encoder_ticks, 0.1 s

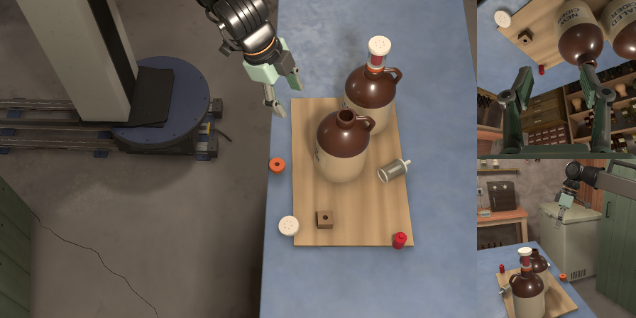R joints 57 103 145 182 14 -89 152, 543 -656 295, 33 -6 -94, 45 89 10, 56. Torso joints 686. Base. Camera 559 -1303 1173, -10 50 -86, 99 7 -7
2696,3225,145,182,2208,1031,3781,56,686,0,0,2048

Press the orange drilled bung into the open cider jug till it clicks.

2702,3171,120,157,2181,1109,3774,56,686,0,0,2048
